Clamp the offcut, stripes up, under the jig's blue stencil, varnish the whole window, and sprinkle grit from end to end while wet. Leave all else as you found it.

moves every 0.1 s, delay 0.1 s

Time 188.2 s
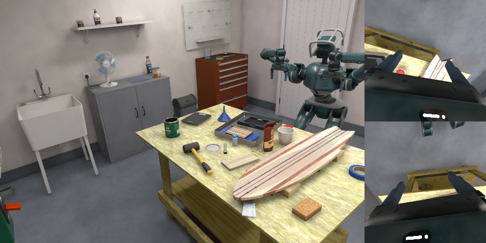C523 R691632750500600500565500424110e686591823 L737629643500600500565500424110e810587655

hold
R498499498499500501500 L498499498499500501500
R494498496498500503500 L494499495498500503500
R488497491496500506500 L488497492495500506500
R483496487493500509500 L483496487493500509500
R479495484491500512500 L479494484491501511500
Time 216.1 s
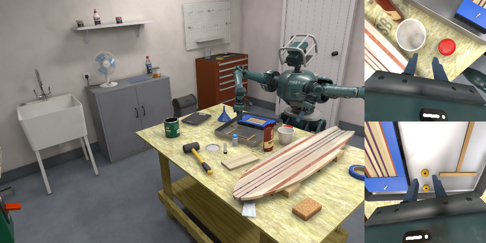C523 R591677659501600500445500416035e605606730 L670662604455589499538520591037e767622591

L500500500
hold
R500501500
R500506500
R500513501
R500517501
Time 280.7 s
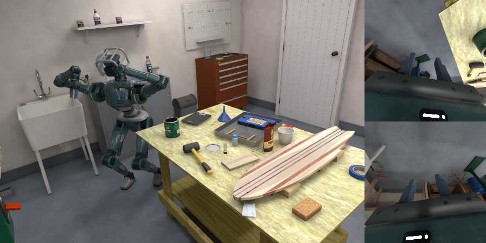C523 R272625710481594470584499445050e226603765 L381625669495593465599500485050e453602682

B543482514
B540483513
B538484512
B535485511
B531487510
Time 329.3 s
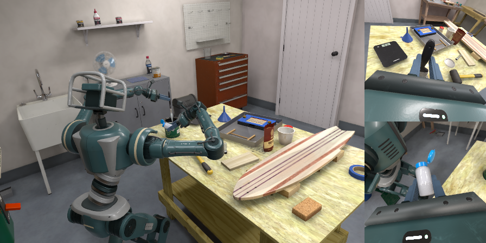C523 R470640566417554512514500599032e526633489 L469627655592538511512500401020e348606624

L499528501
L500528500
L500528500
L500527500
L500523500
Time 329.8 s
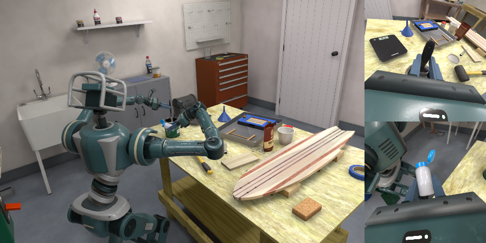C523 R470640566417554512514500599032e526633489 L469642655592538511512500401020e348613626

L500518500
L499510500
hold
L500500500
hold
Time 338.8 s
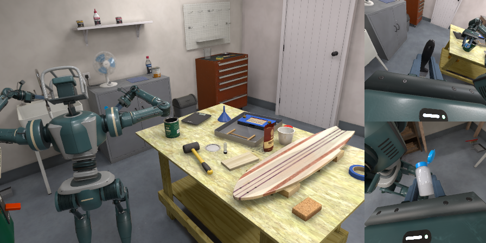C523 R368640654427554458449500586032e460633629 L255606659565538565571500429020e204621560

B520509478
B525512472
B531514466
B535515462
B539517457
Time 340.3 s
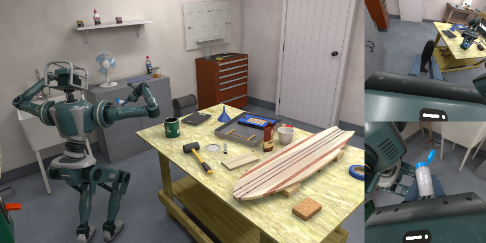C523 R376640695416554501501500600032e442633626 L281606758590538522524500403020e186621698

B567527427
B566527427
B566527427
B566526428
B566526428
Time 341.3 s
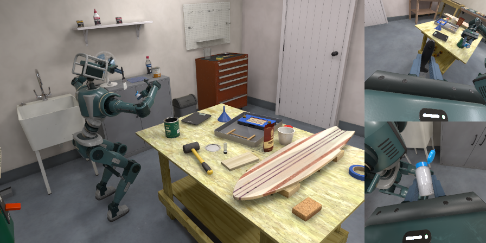C523 R405640726429554545553500585032e424633633 L357606830588538472470500405020e245621829

B551522443
B547520448
B544519452
B539517456
B534515462
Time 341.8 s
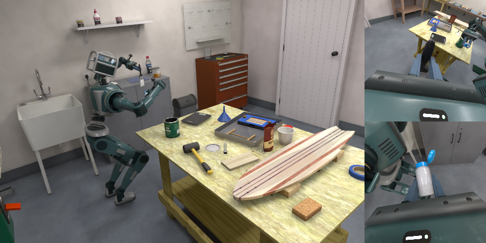C523 R420640733440554559570500571032e419633638 L395606845580539454450500413020e286621868

B530513467
B526511472
B521510477
B516508482
B510505487
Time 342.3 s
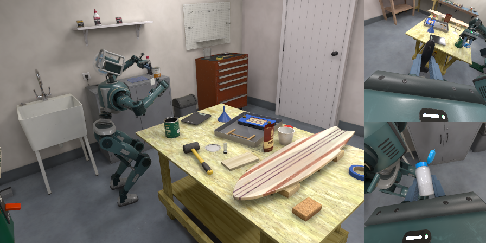C523 R429640736448554566578500562032e417633641 L418606849574539445440500420020e312621886

B505502494
hold
hold
hold
hold
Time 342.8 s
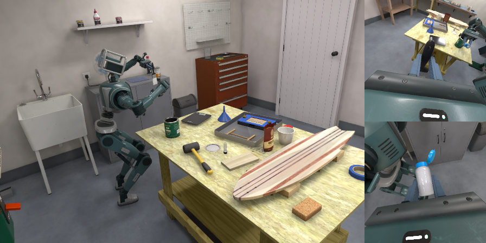C523 R431640736449554567580500560032e416633642 L422606850573538443438500421020e318621889

hold
B501500500
B504502499
B509504498
B514506496
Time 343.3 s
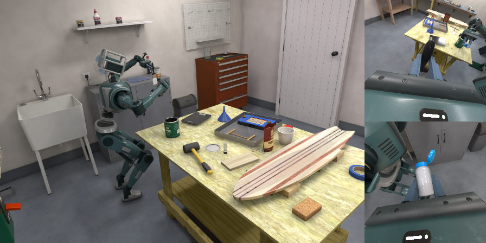C523 R432640737450554567580500560032e417633643 L423606850572538443438500421020e319621890

B518507495
B522509494
B527511493
B531512492
B535514491
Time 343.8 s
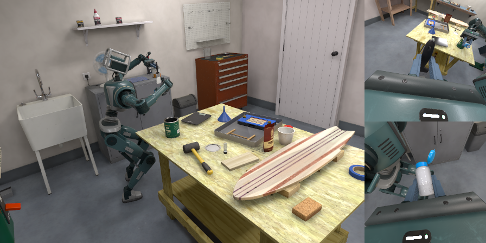C523 R439640743451554568581500559032e423633649 L433606856571538441437500423020e329621898

B539515490
B543517489
B547519489
B550520488
B552521486
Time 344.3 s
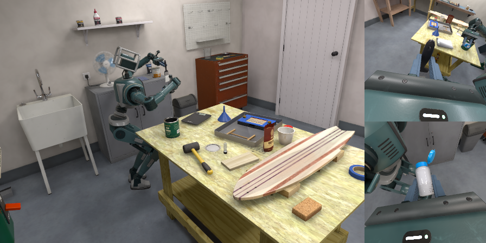C523 R456640755453554570583500555032e436633662 L455606869569539439434500425020e352621914

B555521485
B557522485
B560524485
B563525484
B565525484
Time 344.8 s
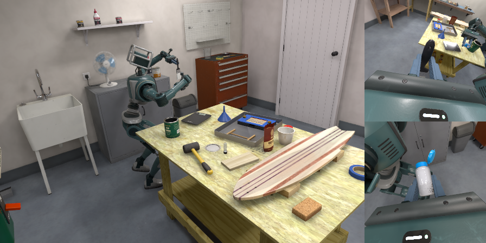C523 R481640771458554573586500551032e455633679 L485606885565539435429500429020e386621936

B566525483
B567526483
B568527483
B567527483
B568527482
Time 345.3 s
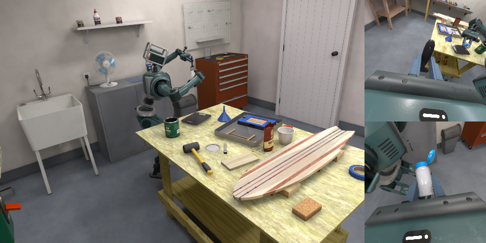C523 R514640790463554575590500544032e485633702 L527607904561538430425500434020e435621964

B569527482
B568526483
B566526483
B566526483
B566525483
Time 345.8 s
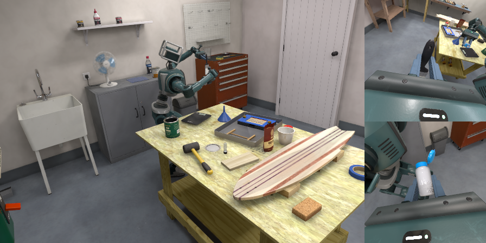C523 R546640806468554578592500538032e510633720 L566606918556538426420500440020e479621984

B563524484
B561524484
B559524485
B557523486
B554521486
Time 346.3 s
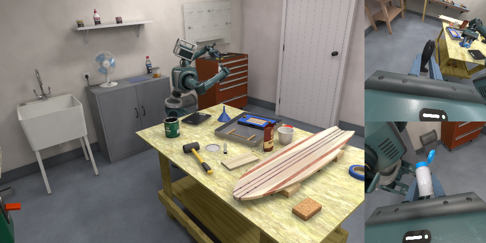C523 R573640817472554579594500533032e530633732 L600606928552538423417500444020e512621997

B550519487
B547519488
B544518489
B540516490
B536514491
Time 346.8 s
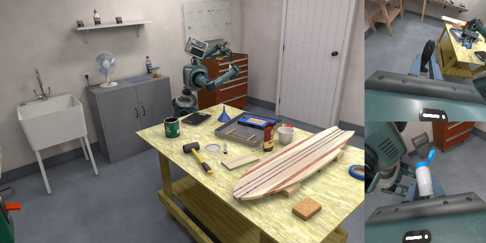C523 R598640826476554581596500528032e551633742 L630607935548538421414500448020e545621999

B532512492
B529511492
B524510493
B519508495
B515506497
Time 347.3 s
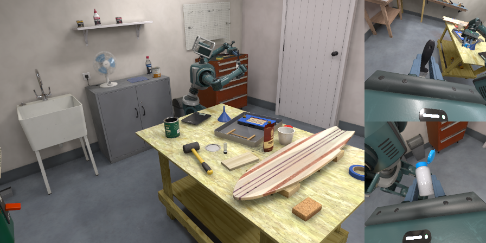C523 R614640830479554581597500525032e565633749 L650606938545538419413500451020e569621999

B511504498
B506503498
hold
hold
hold
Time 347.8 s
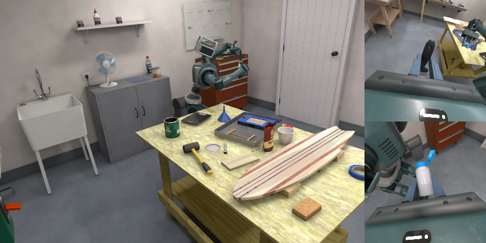C523 R618640831479554582597500525032e567633750 L654606939544538419412500452020e573621999

hold
hold
hold
B502501497
B506503492
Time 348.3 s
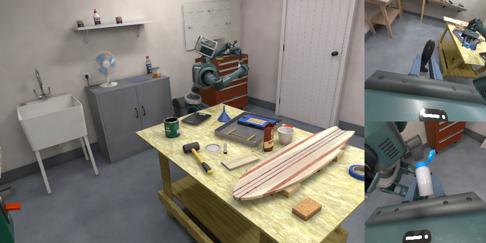C523 R618640831479554582597500525032e567633750 L654606939545538419412500452020e573621999

B510506487
B513508482
B516509478
B520510474
B523512470
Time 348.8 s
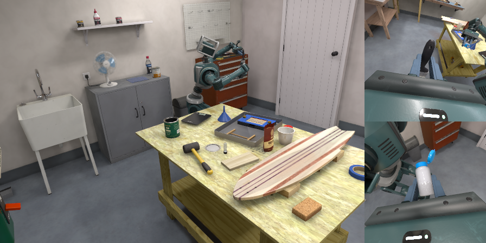C523 R620640830484554583598500519032e566633752 L663606936540538417410500457020e586621999

B526514465
B529515461
B533517457
B536518453
B538519449
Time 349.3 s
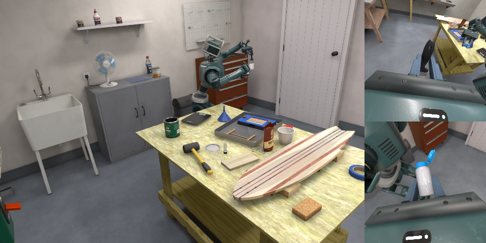C523 R628640827496554584600500505032e563633757 L684606926528538412405500470020e619621999

B541521446
B544522442
B547523439
B549524436
B551525432
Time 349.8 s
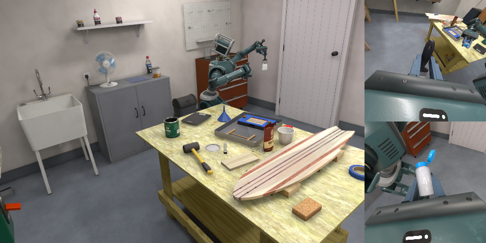C523 R638640820514554583599500484032e559633766 L714606905508538408400500491020e670621999

B552526431
B555527428
B558528425
B559528423
B561529421
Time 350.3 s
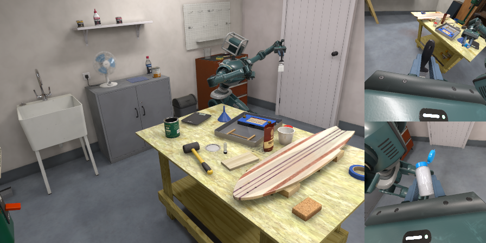C523 R648640809536554576591500458032e558633778 L745606869483538409402500518020e730621980

B562529418
B563529418
B563530418
B565531416
B565530416
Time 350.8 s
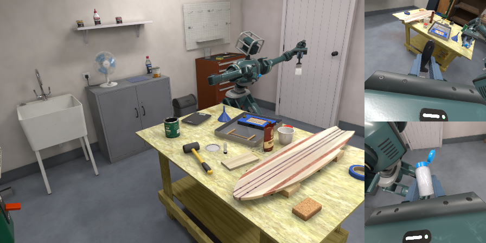C523 R655640792558554561573500431032e560633791 L766606820456538419412500548020e787621930

B565530415
B566531413
B565531415
B566531414
B564530416
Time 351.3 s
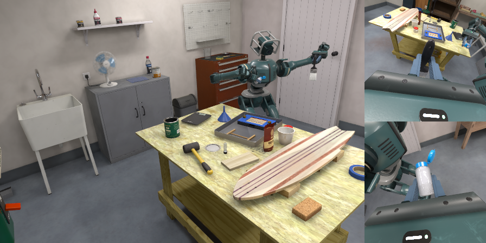C523 R657640772576554537544500410032e568633806 L770606758430538440435500576020e831621846

B565530416
B563530419
B562530419
B561529420
B560528422
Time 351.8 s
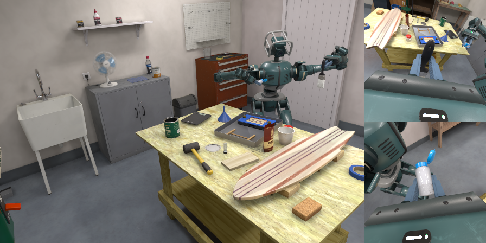C523 R653640756583554514516500401032e577633813 L758606711416538462459500591020e841621785

B557527425
B556527426
B554526429
B553526431
B550525434
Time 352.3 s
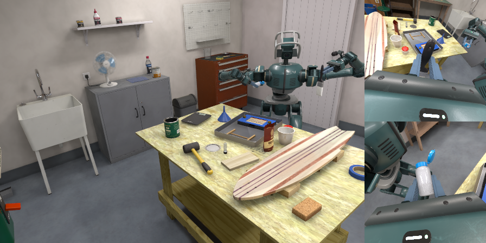C523 R645640742583554489487500401032e588633818 L732606668408538488487500599020e833621716

B547524438
B545522441
B542521444
B539520448
B536519452
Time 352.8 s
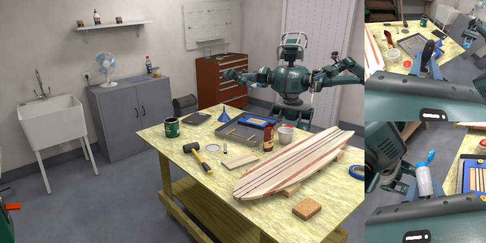C523 R634640732578554468462500407032e599633820 L699606638409539512513500599020e807621654

B534517456
B531516459
B528514463
B524513468
B520511472
